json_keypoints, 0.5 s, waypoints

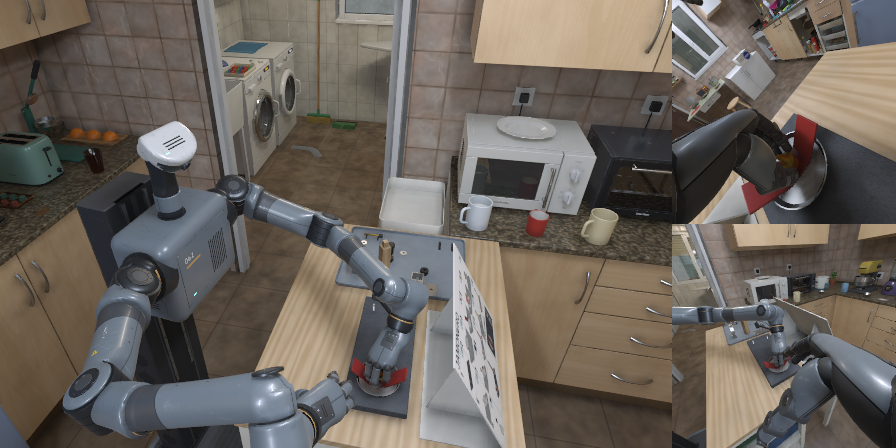R 546 -323 297, -49 43 -76, 66 75 0, 96, tips 17 -13 122, 29 106 123, 6 107 125, -18 107 121. L 618 -54 54, 0 0 -100, 25 97 0, 23, tips 18 -26 124, 25 -66 125, 6 -66 124, -13 -41 65. Base. Camera 755 -775 1005, -27 78 -56, 95 33 0
{"right": {"points": [603.9, -374.6, 388.8, 507.1, -366.8, 297.5, 584.0, -280.0, 297.0], "thumb": [16.9, -12.8, 121.9], "index": [29.1, 106.0, 123.5], "middle": [5.6, 107.0, 124.6], "ring": [-18.0, 106.9, 121.1]}, "left": {"points": [617.1, -54.2, 174.4, 622.9, -32.8, 54.5, 612.2, -74.9, 54.3], "thumb": [17.6, -26.1, 123.6], "index": [25.3, -66.1, 124.5], "middle": [5.6, -66.0, 124.5], "ring": [-13.2, -40.7, 65.3]}, "base": [0.0, 0.0, 0.000]}

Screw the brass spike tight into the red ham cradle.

{"right": {"points": [602.9, -371.9, 390.2, 506.1, -364.3, 298.8, 583.0, -277.5, 298.2], "thumb": [16.8, -12.7, 121.9], "index": [29.1, 105.9, 123.5], "ring": [-18.0, 106.8, 121.1]}, "left": {"points": [616.7, -53.7, 174.9, 605.4, -40.1, 54.9, 627.6, -66.3, 54.8], "thumb": [17.4, -32.5, 122.6], "index": [25.4, -63.9, 124.1], "middle": [5.6, -64.6, 124.0], "ring": [-13.2, -40.7, 66.4]}, "base": [0.1, 0.0, 0.000]}
